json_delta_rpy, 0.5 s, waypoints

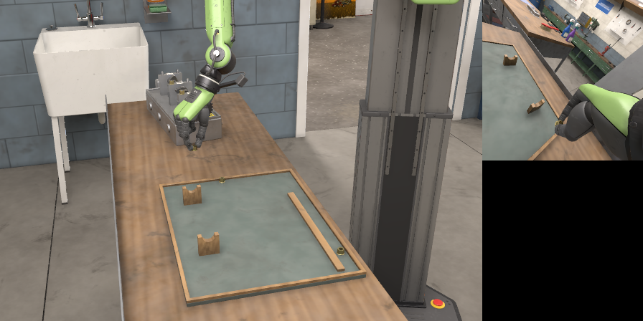R 288 -573 992, -2 -1 -100, 74 -67 -1, 1, tips 16 36 124, 16 59 125, 7 45 62, -10 42 56. Base. Camera 1565 -298 1562, -90 -11 -43, -12 99 -1

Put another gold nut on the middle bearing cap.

{"arm": {"position": {"x": 83.7, "y": -51.5, "z": 57.6}, "rotation": {"roll": 0.3, "pitch": -1.0, "yaw": 18.0}, "grip": 0.00, "thumb": {"thumb_x": 0.4, "thumb_y": 9.9, "thumb_z": -3.3}, "index": {"index_x": 2.0, "index_y": -9.5, "index_z": -3.3}, "middle": {"middle_x": 0.0, "middle_y": 0.0, "middle_z": -0.1}, "ring": {"ring_x": 0.0, "ring_y": 0.0, "ring_z": -0.1}}, "base": {"forward": -0.1, "left": 0.0, "turn_left": 0.0}}
